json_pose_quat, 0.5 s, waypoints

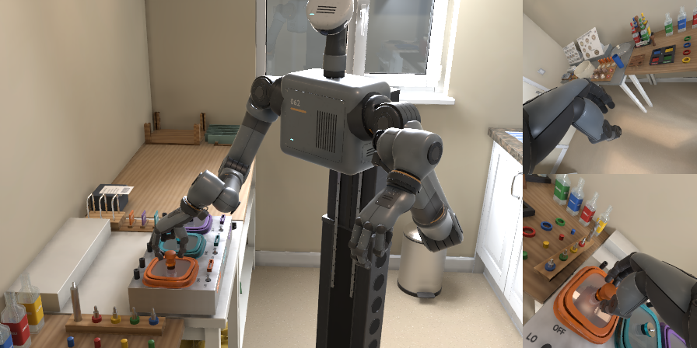R 504 -174 1008, 0 0 -100, 73 -68 0, 35, tips 14 21 123, 26 73 125, 6 73 125, -13 41 62. L 455 436 1239, 0 -1 -100, -100 -1 0, 36, tips 17 -20 124, 26 -73 124, 6 -73 124, -13 -40 67. Base. Camera 1254 956 1767, -65 -67 -36, -72 69 1
{"right": {"position": [0.504, -0.174, 1.008], "rotation": [0.001, -0.918, -0.398, -0.001], "gripper": 0.035, "thumb": [0.014, 0.021, 0.123], "index": [0.026, 0.073, 0.125], "middle": [0.006, 0.073, 0.125], "ring": [-0.013, 0.041, 0.062]}, "left": {"position": [0.455, 0.436, 1.239], "rotation": [0.002, 0.709, -0.705, 0.003], "gripper": 0.036, "thumb": [0.017, -0.020, 0.124], "index": [0.026, -0.073, 0.124], "middle": [0.006, -0.073, 0.124], "ring": [-0.013, -0.040, 0.067]}, "base": [0.000, 0.000, 0.000]}

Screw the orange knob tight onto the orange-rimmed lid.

{"right": {"position": [0.503, -0.175, 1.010], "rotation": [0.002, -0.744, -0.668, -0.002], "gripper": 0.036, "thumb": [0.016, 0.021, 0.124], "ring": [-0.013, 0.041, 0.067]}, "left": {"position": [0.455, 0.435, 1.240], "gripper": 0.037, "thumb": [0.016, -0.021, 0.124], "middle": [0.006, -0.074, 0.124]}, "base": [0.000, 0.000, 0.001]}
